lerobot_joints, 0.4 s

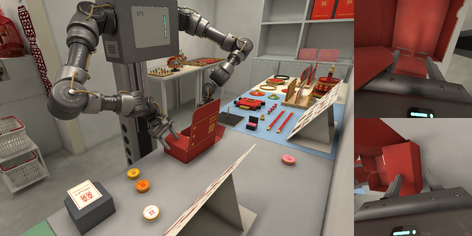R joints 44 39 -98 119 -26 -52 125, 344 -115 93, 30 36 -88, 12 -93 -34, 59. L joints 63 29 -115 110 -44 -32 69, 349 125 78, 4 -25 -97, -100 -1 -3, 66. Torso joints 931. Base. Camera 918 -626 577, -65 63 -43, 71 71 -4
{"right_j1.pos": 43.6, "right_j2.pos": 38.9, "right_j3.pos": -98.3, "right_j4.pos": 118.5, "right_j5.pos": -26.5, "right_j6.pos": -52.2, "right_j7.pos": 124.9, "right_grip.pos": 54, "left_j1.pos": 63.3, "left_j2.pos": 28.6, "left_j3.pos": -114.6, "left_j4.pos": 110.1, "left_j5.pos": -43.7, "left_j6.pos": -32.1, "left_j7.pos": 68.7, "left_grip.pos": 60, "t1.pos": 930.9, "forward.pos": 0.0, "left.pos": 0.0, "turn_left.pos": 0.0}

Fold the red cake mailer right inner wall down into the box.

{"right_j1.pos": 41.4, "right_j2.pos": 32.9, "right_j3.pos": -103.5, "right_j4.pos": 113.8, "right_j5.pos": -8.8, "right_j6.pos": -64.5, "right_j7.pos": 109.4, "right_grip.pos": 38, "left_j1.pos": 62.5, "left_j2.pos": 28.0, "left_j3.pos": -114.9, "left_j4.pos": 107.9, "left_j5.pos": -43.3, "left_j6.pos": -31.2, "left_j7.pos": 67.7, "left_grip.pos": 61, "t1.pos": 930.4, "forward.pos": 0.0, "left.pos": 0.0, "turn_left.pos": 0.0}
